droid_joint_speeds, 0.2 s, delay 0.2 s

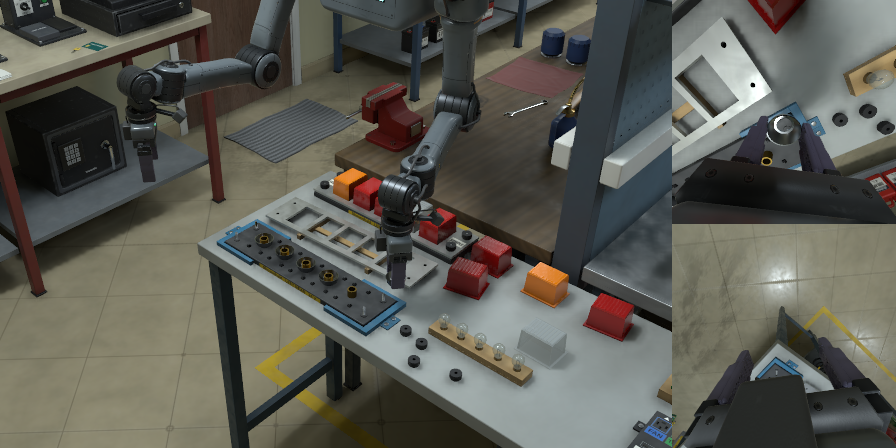R joints 20 1 -2 87 5 -107 35, 540 -246 207, 0 0 -100, -63 -78 0, 94. L joints -13 -5 20 104 -10 -90 -50, 336 342 76, 0 0 -100, 64 77 0, 44. Torso joints 668. Base. Camera 1418 1213 1154, -59 -58 -56, -69 72 -1

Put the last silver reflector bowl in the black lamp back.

[0.00, 0.00, 0.00, 0.00, 0.00, 0.00, 0.00, 0.00, 0.24, 0.11, -0.43, -0.33, 0.13, 0.08, 0.31, 0.55, 0.000, 0.000, 0.000, 0.00]
